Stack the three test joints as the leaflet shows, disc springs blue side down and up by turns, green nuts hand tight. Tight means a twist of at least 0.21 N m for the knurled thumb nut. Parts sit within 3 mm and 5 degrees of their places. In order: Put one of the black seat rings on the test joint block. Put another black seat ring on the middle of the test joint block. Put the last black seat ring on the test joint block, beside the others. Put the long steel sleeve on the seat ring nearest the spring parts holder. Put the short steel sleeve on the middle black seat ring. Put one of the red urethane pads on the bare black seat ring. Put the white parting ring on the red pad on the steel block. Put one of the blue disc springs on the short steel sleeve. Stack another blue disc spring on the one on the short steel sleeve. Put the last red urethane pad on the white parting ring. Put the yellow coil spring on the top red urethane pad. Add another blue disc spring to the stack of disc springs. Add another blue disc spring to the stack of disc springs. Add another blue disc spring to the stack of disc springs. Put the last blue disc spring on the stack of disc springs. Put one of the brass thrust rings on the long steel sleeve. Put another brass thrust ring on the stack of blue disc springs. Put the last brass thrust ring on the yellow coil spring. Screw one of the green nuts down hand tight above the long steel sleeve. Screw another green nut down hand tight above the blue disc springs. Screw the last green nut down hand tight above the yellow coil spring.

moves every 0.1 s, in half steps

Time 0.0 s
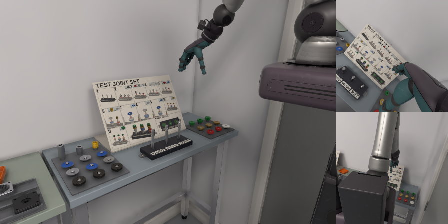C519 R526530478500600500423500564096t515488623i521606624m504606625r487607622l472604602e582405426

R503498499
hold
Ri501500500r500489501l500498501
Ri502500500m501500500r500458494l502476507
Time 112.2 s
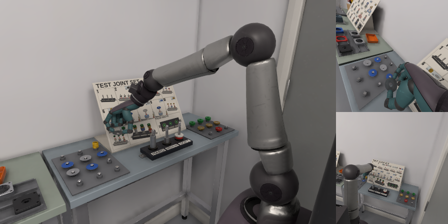C519 R458582432491597476405500533020t516522607i517569608m506544567r490541560l478541554e551502382

R609474571498520499500
R612490573500520500500
R612496573500518500500
R613500572500516500500
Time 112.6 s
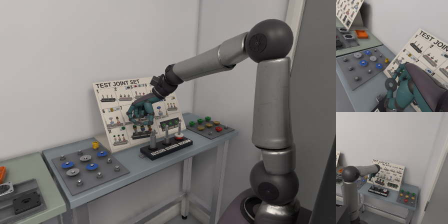C519 R476579444488597477410500543020t516522607i517569608m506544567r490541560l478541554e558500380

R613502572500514500500
R606506567500512500500
R596512561500508500500
R574520547e489502514
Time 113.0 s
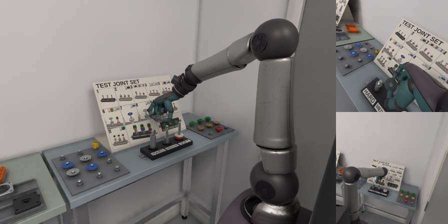C519 R493579455487597478413499549020t516522607i517569608m506544567r490541560l478541554e561500381

R549524531
R525522516
hold
hold
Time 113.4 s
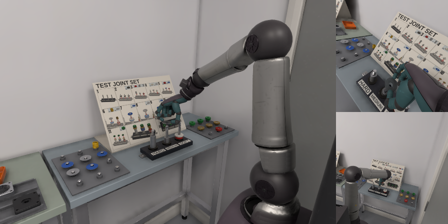C519 R501583460487597478414500550020t516522607i517569608m506544567r490541560l478541554e559500383

R503500499
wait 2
R501500498
R501504498
R501508498
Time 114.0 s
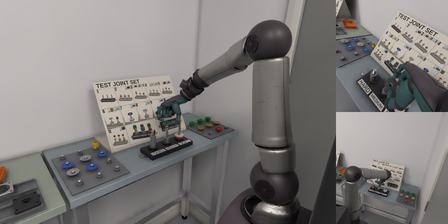C519 R501584460487597478414500550020t516522607i517569608m506544567r490541560l478541554e559500384

R501512498
R503512499
R503512499
R503510499
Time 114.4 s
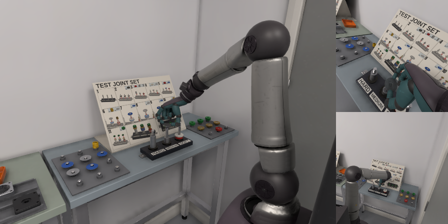C519 R501586460487597478414500550020t516522607i517569608m506544567r490541560l478541554e558500384

R501510498
R501508498
hold
hold
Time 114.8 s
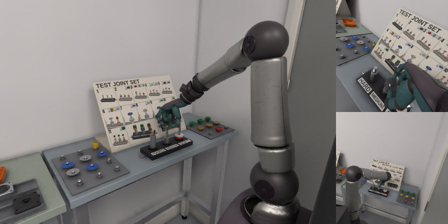C519 R501588460487597478414500550020t516522607i517569608m506544567r490541560l478541554e558501385

hold
R502510501
R502524501
R503542499
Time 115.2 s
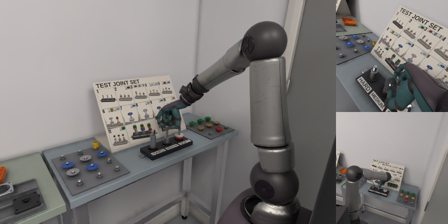C519 R501590460487597478414500550020t516522607i517569608m506544567r490541560l478541554e557501386

R501552498
R501550498
R501540498
R503524499
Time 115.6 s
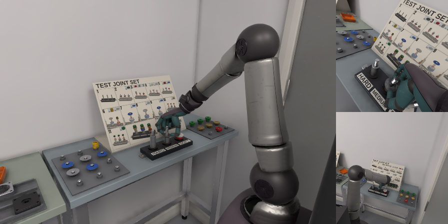C519 R501598460487597478414500550020t516522607i517569608m506544567r490541560l478541554e555502389

hold
hold
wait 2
Rt500501499i500498499
R501498498t500500501i500499500
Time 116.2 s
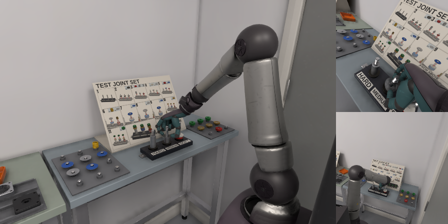C519 R501599460487597478414500550020t516522607i517569608m506544567r490541560l478541554e554502390

Rt500498500i500502500
Rt499495500i500505500
Rt499492502i499510500m500500502r500500502l500499501
Rt500495501m500500504r500499503l500500502
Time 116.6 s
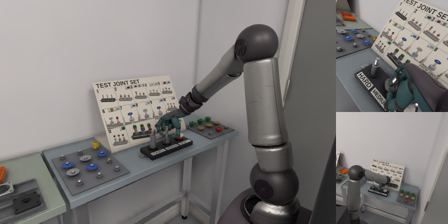C519 R501599460487597478414500550025t516518607i517573608m506544567r490541560l478541554e554502390

Rt500498500i499504500m500500505r500499504l500500502
Rm500500504r500499503
Rm500500503r500500502l500500502
Rr500500502
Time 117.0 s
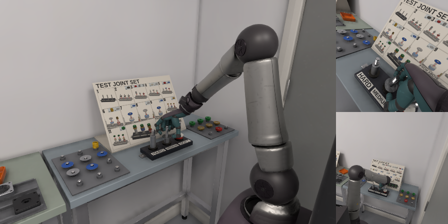C519 R501599460487597478414500550032t516515608i516579608m506543573r490540564l478540557e554502390

R503490499
R503474499
R501448498l501499502
R501420498
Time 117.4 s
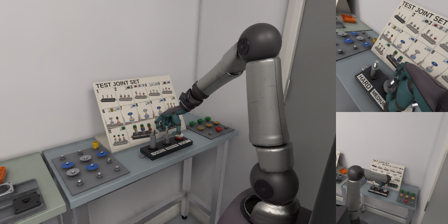C519 R501594460487597478414500550032t515515608i516579608m506543574r490540566l478540559e555502388

R488402493l501499501
R466396483500498500500
R434412465500496500500
R406438450500492500500
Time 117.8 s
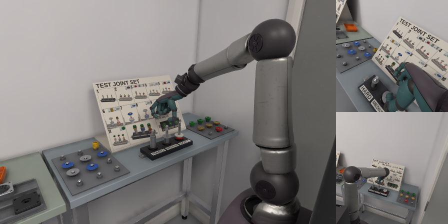C519 R494578457487597478413500549032t515515608i516579608m506543574r490540566l479539560e559500382

R386464440500490500500
R377482436500490500500
R374492437500490500500
R373498436500488500500
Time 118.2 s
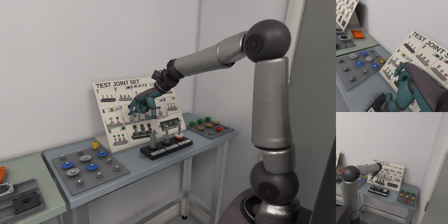C519 R476574448489597477410500545032t515515608i516579608m506543574r490540566l479539560e557500381

R374500437500488500500
R374498434499486502500
R375498435499486502500
R375498435499486502500e432522507
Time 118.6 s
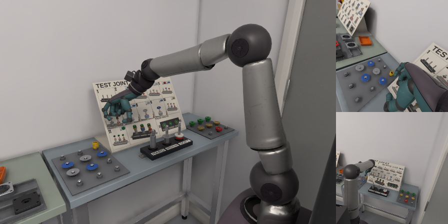C519 R451575436491597476407501536032t515515608i516579608m506543574r490540566l479539560e548503384

R375500435502488501500
R375502435502488501500
R377514436501488503500
R382532440499490502500
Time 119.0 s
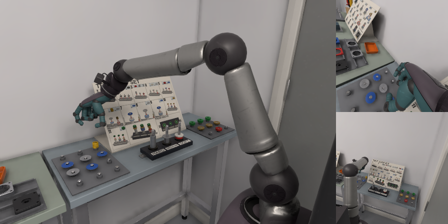C519 R429576425493597475404500529032t515515608i516579608m506543574r490540566l479539560e535507385

R395558445499492502500
R415586455499492502500
R439604469
R464608482
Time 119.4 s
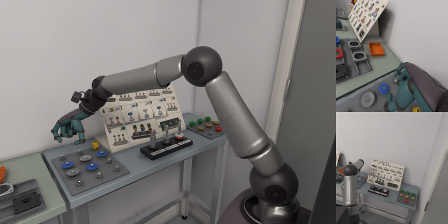C519 R416588418494597475403501525032t515515608i516579608m506543574r490540566l479539560e522515387

R482594491
R495574497
R501548498
hold
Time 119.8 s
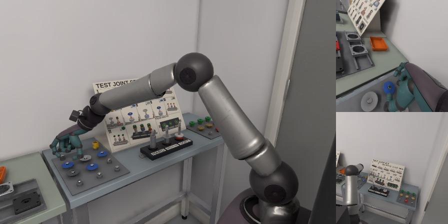C519 R413602417493596475403500525032t515515608i516579608m506543574r490540566l479539560e517519389

hold
hold
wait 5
R503510499t500501500e493506496
R504522500t500503500i500497499m500500499r500500499l500500499
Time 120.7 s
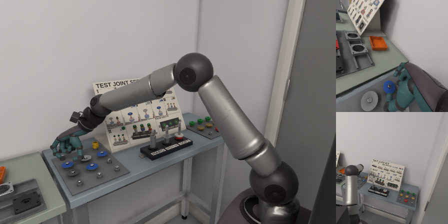C519 R413604417493596475403500525031t515515608i516579608m506543574r490540566l479539560e517520390

R504530500t500501500i499500500m500500501r500500501l500499500
R503528502t500502500i500498500m500500499r500500499l500500499
R502518501t500500499i500500499m500500501r500500501l500500501
Ri500500499
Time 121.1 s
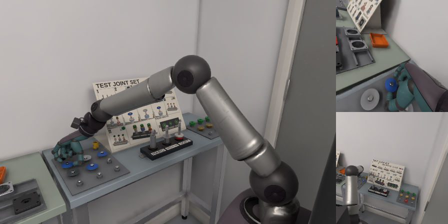C519 R413608417493596475403500525029t516517608i516577608m506543574r490540565l479539559e516521390

hold
hold
Rt501505500i501494501
Rt501506500i500499500
Rt500503499i500497499m500500498r500501498l501500498
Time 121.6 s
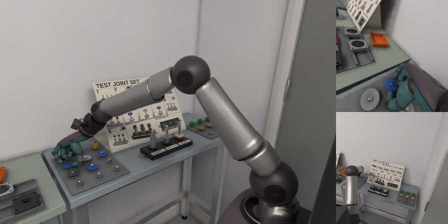C519 R413609417493596475403500525025t516519607i516575608m506543574r490540566l478539560e516521390

Rt500503500i500495500m500500499r500501500l501500500
Ri500495501m500500501
Rt501502500i501496501m500500501r500500501l500500501
Rt500499500i500499500
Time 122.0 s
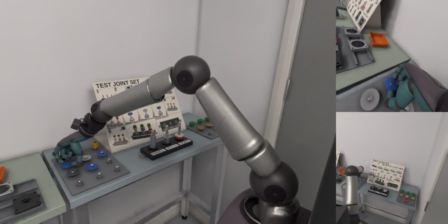C519 R413609417493596475403500525020t516522607i517571608m506543574r490541566l479539560e516521390

Rt500500499i500496498m500500499r500500499l500500499
Rt500502499i501495498m500500497r500500497l500500497
hold
Rt500504499i501495499m500500497r500500497l501500497
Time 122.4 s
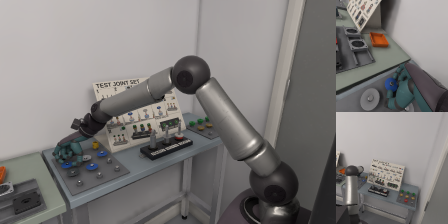C519 R413609417493596475403500525020t517521607i517570608m506543572r490540564l479539558e516521390

Rm500500497r500500497l501501498
Rm500500497r500500497l501501498
Rm500500497r500500497l500500498
hold
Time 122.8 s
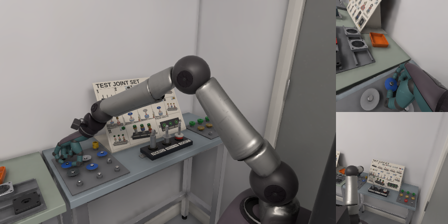C519 R413609417493596475403500525020t517522607i517570608m506544568r490540561l479540555e516521390

R503494499m500500497r500501498l500500498
R503484499
R503466499
R503444502m500501499r499501498l500501499
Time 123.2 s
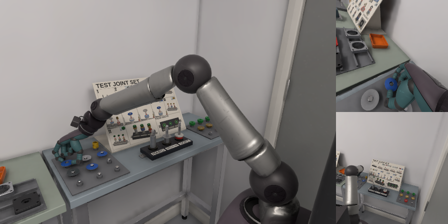C519 R413606417493596475403500525020t517522607i517570608m506544565r490541559l479540553e516521390

R508420505
R521396511
R542386520500504500500
R568390531500506500500
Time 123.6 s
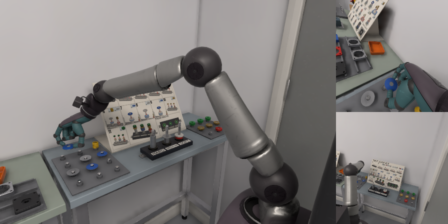C519 R417589419493597475404500526020t517522607i517570608m506545565r490542557l478541552e522516387

R593412544500510500500
R612440554500512500500
R624466562501514498500
R630484563501514498500e574464488
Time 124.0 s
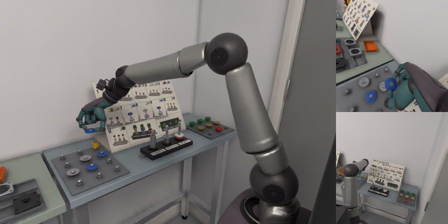C519 R436579428491597476406499533020t517522607i517570608m506545565r490542557l478541552e536507385

R631494562498514499500e570470487
R631498562498514499500
R632498565500514500500
R632498565500514500500
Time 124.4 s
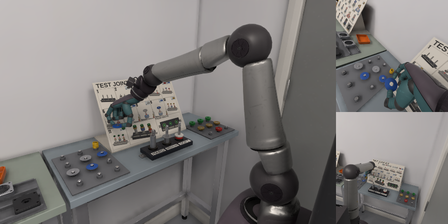C519 R458579439489597476409499541020t517522607i517570608m506545565r490542557l478541552e548503383

R632498565500514500500
R630498563500514500500
R630500563501512498500
R630502563499510497500
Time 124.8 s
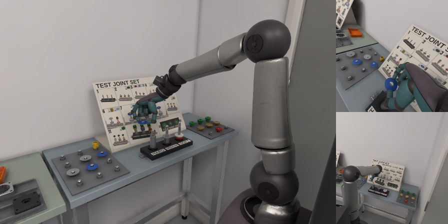C519 R480579450487597478412499548020t517522607i517570608m506545565r490542557l478541552e557500381

R625506560
R615512554500504500500
R591518543500502500500
R562524530
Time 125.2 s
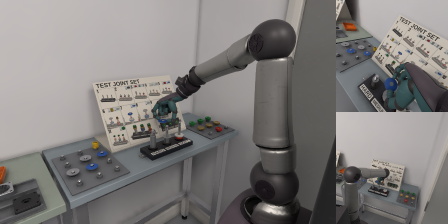C519 R498581459486597478414500551020t517522607i517570608m506545565r490542557l478541552e560500382

R535524515
hold
R506506502
hold
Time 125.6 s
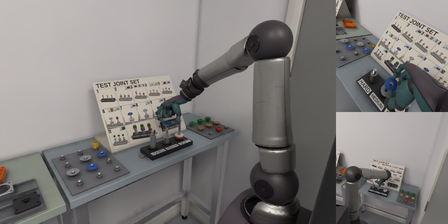C519 R501584460487597477414500551020t517522607i517570608m506545565r490542557l478541552e559500384

hold
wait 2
R501502498
R503506499
R503510499
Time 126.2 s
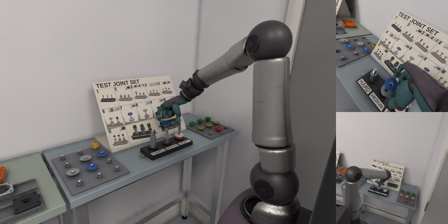C519 R501585460487597478414500551020t517522607i517570608m506545565r490542557l478541552e559500384

R503512499
R501512498
R501514498
R503514499
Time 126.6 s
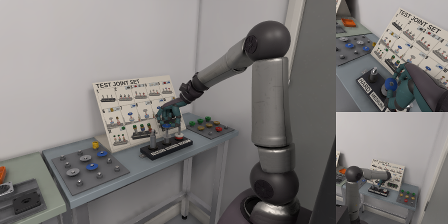C519 R501587460487597477414500551020t517522607i517570608m506545565r490542557l478541552e558501385

R503512499
R501508498
hold
hold
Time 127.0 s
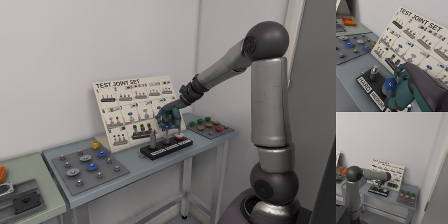C519 R501589460487597478414500551020t517522607i517570608m506545565r490542557l478541552e558501385

hold
R501508498
R501520498
R501534498
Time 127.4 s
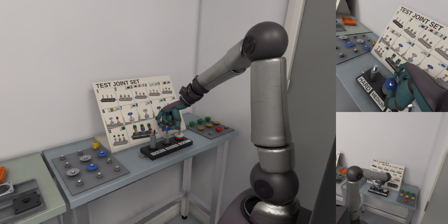C519 R501591460487597477414500551020t517522607i517570608m506545565r490542557l478541552e558501386

R503542499
R503540499
R503532499
R502520501
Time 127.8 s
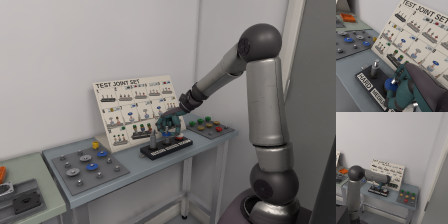C519 R501597460487597477414500551020t517522607i517570608m506545565r490542557l478541552e556502389

hold
R501502498
hold
R501498498
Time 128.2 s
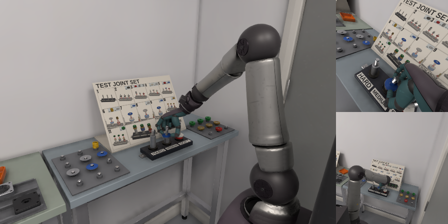C519 R501598460487597478414500551020t517522607i517570608m506545565r490542557l478541552e555502389

hold
hold
Rt500501499i500498499
Rt500499500i500501500
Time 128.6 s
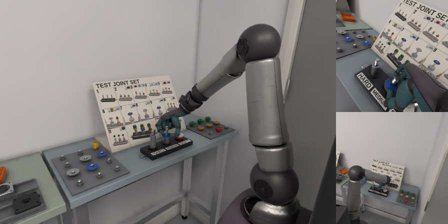C519 R501598460487597478414500551020t517522607i517570608m506545565r490542557l478541552e556502389

Rt500497500i500503500
Rt498495500i500505500
Rt499493501i499508500m500499503r500500502l500500502
Rm500499505r500499504l500499504
